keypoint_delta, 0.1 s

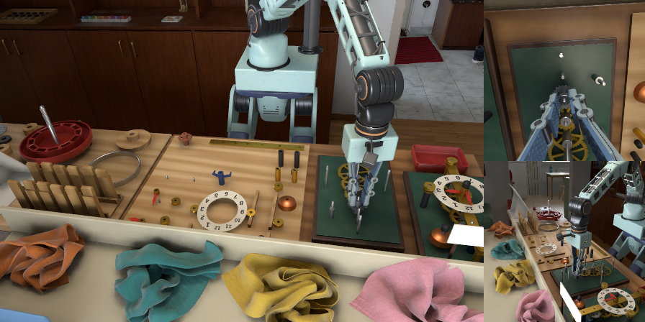R 233 607 632, 0 100 0, -100 0 -1, 17. Base. Camera 681, -4 61 79, 100 6 0

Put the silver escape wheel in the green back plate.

R500500500492499500507499500 B500500500
